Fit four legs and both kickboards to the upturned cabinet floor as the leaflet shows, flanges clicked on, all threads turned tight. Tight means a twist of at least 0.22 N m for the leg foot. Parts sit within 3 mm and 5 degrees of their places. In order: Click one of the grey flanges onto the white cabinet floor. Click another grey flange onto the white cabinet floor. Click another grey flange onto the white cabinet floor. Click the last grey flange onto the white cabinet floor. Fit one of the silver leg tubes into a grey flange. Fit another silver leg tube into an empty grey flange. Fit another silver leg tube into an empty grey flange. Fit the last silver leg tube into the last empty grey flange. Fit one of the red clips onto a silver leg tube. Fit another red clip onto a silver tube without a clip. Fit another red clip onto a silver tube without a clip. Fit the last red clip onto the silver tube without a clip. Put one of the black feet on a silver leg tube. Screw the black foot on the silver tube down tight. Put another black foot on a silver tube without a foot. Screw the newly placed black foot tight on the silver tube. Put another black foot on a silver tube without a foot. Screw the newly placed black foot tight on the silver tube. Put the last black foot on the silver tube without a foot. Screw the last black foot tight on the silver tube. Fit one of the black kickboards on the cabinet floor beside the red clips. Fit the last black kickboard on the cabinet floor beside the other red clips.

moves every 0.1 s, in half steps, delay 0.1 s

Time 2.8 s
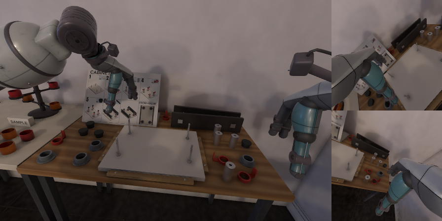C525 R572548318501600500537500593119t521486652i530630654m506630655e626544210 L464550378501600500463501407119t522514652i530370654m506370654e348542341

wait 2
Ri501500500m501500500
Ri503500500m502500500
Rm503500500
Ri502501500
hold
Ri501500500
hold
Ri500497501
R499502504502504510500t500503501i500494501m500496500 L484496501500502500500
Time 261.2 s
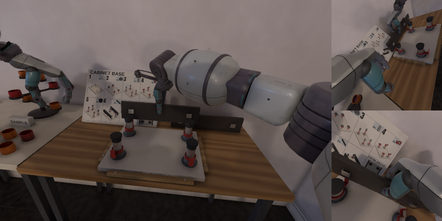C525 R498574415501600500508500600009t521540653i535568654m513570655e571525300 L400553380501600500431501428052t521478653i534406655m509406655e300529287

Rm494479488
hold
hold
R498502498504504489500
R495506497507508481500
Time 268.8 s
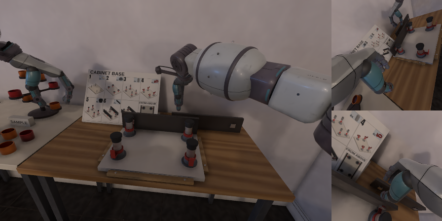C525 R524567419508600502509498600040t522528653i534588654m509588655e579521293 L400553380501600501431501428052t521478653i534406655m509406655e300529287

R624526529501500506500e529530479
R618526528501500506500e520528487
R607528523499500506500e513526492
R584524519e507520495
R557522513500500502500e504518497
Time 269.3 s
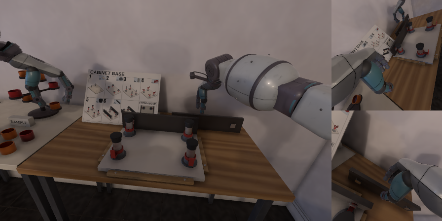C525 R553573425502600500508499600040t522528653i534588654m509588655e585528289 L400553379501600501431501428052t521478653i534406655m509406655e300529287

R528512508e502510498
R511504502502500500500e502502500
hold
hold
hold
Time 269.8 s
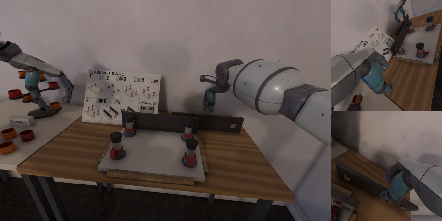C525 R561576427501600501508499600040t522528653i534588654m509588655e586530289 L400553379501600501431501428052t521478653i534406655m509406655e300529287

hold
hold
R498500500
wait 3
R502512500
R504526499
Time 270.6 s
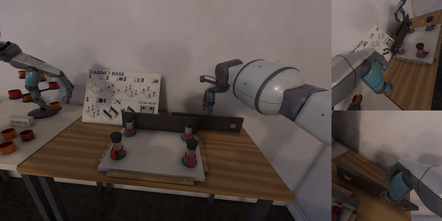C525 R561576427501600501508499600040t522528653i534588654m509588655e586530289 L400553379501600501431501428052t521478653i534406655m509406655e300529287

R504540499498500502500
R502544500
R500542500
R500534500t500504500i500499500m500498500
R500526500t500506500i500496500m500495500
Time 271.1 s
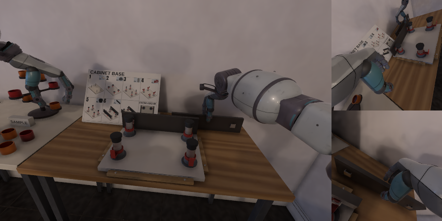C525 R562585427500600500507500600040t522528653i534588654m509588655e586535289 L400553380501600501431501428052t521478653i534406655m509406655e300529287

R500518500m500495500
R500510500i500496500
Rt500507499i499497500m500497499
Rt499501500i500499500m500499500
Rt500504499i500498500m500497500
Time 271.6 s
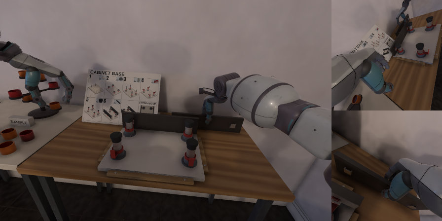C525 R561589427500600500507500600025t522536653i534582654m509582654e586537289 L400553379501600501431501428052t521478653i534406655m509406655e300529287

Rt501515496i499492498m499492498
Rt500501500i500498500m500498500
Ri500497501m500497501
Rt500502499i500499500m500498499
Rt502522493i499490497m499489496
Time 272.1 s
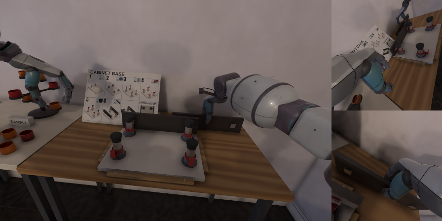C525 R561589427500600500507500600018t522539653i534578655m509577654e586537289 L400553379501600501431501428052t521478653i534406655m509406655e300529287

Rt504536485i498483493m499483492
Rt504534485i498483494m499482492
hold
hold
Rm498482491
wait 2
R500474500e500480500
R500444500e500466500
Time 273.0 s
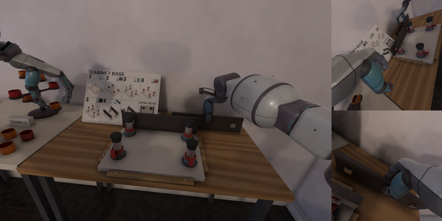C525 R562589427500600500507500600010t522545651i534575654m509575653e586537288 L400553379501600501431501428052t521478653i534406655m509406655e300529287

R498408500e498452502
R495392497500498500500e496450503
R490384489500488500500e500450498
R482394479500476500500e507458491
R472422466500462500500
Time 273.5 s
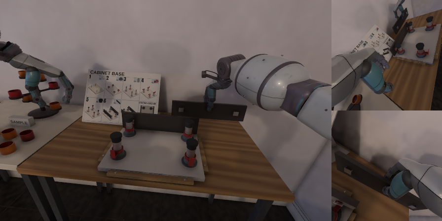C525 R561568426500600500505500600010t522545651i534575654m509575653e586527289 L400553380501600501431501428052t521478653i534406655m509406655e300530287

R464446455500452500500
R462466451500446500500
R460474450500444500500
R460480450498444502500e511510490
R460482450498444502500e507508493
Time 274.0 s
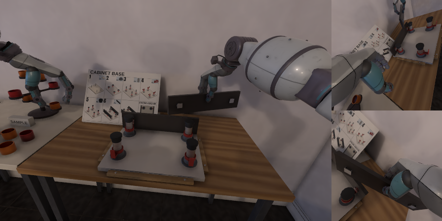C525 R552555416501600501465499594010t522545651i534575654m509575653e590525284 L400553379501600501431501428052t521478653i534406655m509406655e300530287

R460486450498444502500e503510495
R458488450498444500500
R458492450498444500500
R458492450498444500500
R460494450498444500500
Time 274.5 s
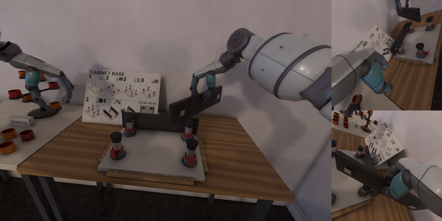C525 R542552404501600501426500567010t522545651i534575654m509575653e591528283 L400553379501600501431501428052t521478653i534406655m509406655e300530287

R460494450496444501500e484510513
R460496452496446501500e482504515
R458498452498446500500e481504519
R458498452498444500500e479504520
R458500450498444500500e479504520
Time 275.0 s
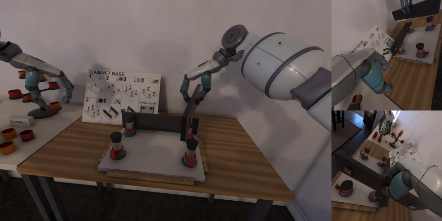C525 R531551391501600501403501525010t522545651i534575654m509575653e588530286 L400553380501600501431501428052t521478653i534406655m509406655e300529287

R460498450496444501500
R460500450496444501500i497483493m498481491
R458500450498444500500
R458502450498444500500e475504520
R458502450498444498500e473502521
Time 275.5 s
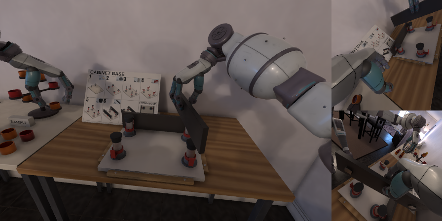C525 R521551379501600501403501477009t522545651i534575654m508575653e583532291 L400553380501600501431501428052t521478653i534406655m509406655e300529287

R458502450498444498500e477486518
R456502450498444498500e482470511
R458502450498444498500e483450511
R456504450498444500500e483444509
R458506450496446501500e483444507
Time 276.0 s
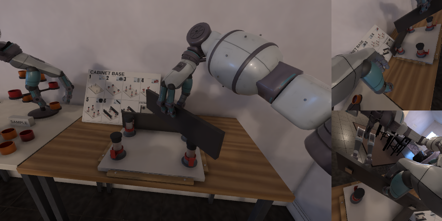C525 R511552366501600502425502434009t522545651i534575654m508574653e579527294 L400553380501600501431501428052t521478653i534406655m509406655e300529287

R458504450498446500500e479438507
R458506450498444498500e475442508
R458506450498444498500e471448511
R458510450498446500500e471452511 Le500504502
R462518455498450500500e474448504
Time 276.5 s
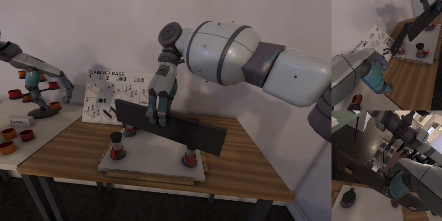C525 R500554354501600501464502407009t522545651i534575654m508574653e574513296 L400553379501600500431501428052t521478653i534406655m509406655e300529287

R465532461498456500500e472442502
R480564475498474498500e482470503
R492580489500490500500e495504505
R502584498e503534508
R502564502e501530508
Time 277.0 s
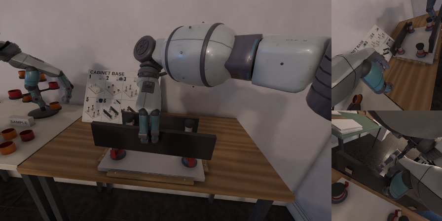C525 R493566346501600501493501400009t522545651i534575654m508574653e569505297 L399552379501600501431501428052t521478653i534406655m509406655e300529287

R500530502
hold
hold
hold
hold
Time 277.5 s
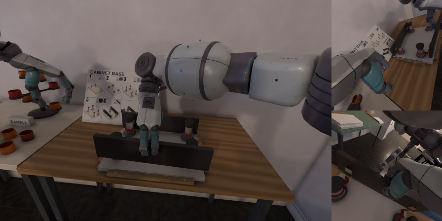C525 R494575346501600501493501400009t522545651i534575654m508574653e569509298 L400553379501600501431501428052t521478653i534406655m509406655e300529287

R495502509495498497500
R490504516491496495500
R490508516
R496506511
R501506506
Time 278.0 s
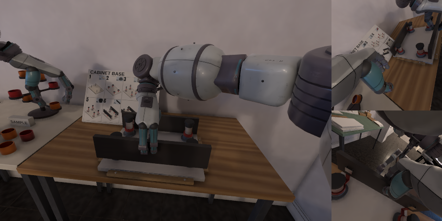C525 R493576348503600497494497400009t522545651i534575654m508574653e565511301 L400553380501600501431501428052t521478653i534406655m509406655e300529287

R501504504500500500500
R500502502
hold
hold
hold
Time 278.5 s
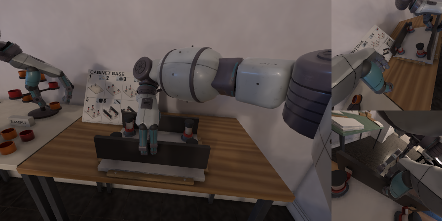C525 R493577349503600496494497400009t522545651i534575654m508574653e565512301 L400553380501600501431501428052t521478653i534406655m509406655e300529287

hold
Rt503532486i497482493m500482491
R500498500
R500502500500498500500
R502506500
R502506500
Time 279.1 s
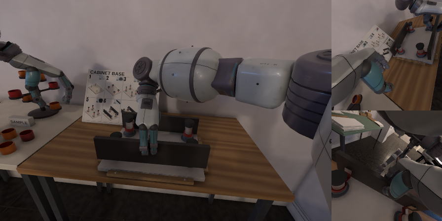C525 R493578349503600497495497400010t522545651i534575654m509574653e565512301 L400553380501600501431501428052t521478653i534406655m509406655e300529287

R500506500
R500506500
R500506500
R500504500
R500504500e498494500
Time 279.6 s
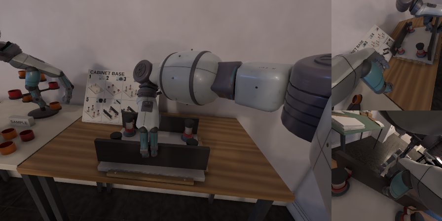C525 R493580350503600497495497400010t522545651i534575654m509574653e565514302 L400553380501600501431501428052t521478653i534406655m509406655e300529287

hold
hold
hold
R500498498
hold
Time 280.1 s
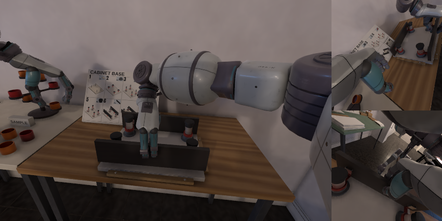C525 R493580350503600497495497400010t522545651i534575654m509574653e564513302 L400553380501600501431501428052t521478653i534406655m509406655e300530287

R500502500
R500510500
R500518500
R500520500
R500518500
